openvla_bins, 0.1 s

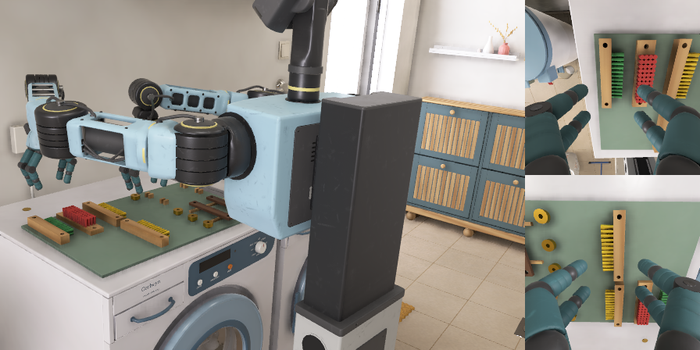R -285 20 1270, -5 95 31, -63 21 -75, 57, tips 19 -36 131, 19 37 131, -19 37 131, -19 -36 131. L -520 11 1254, -5 95 30, 65 -20 74, 56, tips 18 36 131, 19 -36 131, -19 -36 131, -19 36 131. Base. Camera 1420, 6 -95 -30

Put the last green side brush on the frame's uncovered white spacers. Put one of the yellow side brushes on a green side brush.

128 138 131 128 128 128 132 128 128 128 128 128 128 128 128 128 128 128 128 128 138 131 128 128 128 128 128 128 128 128 128 128 128 128 128 128 128 128 128 128 128
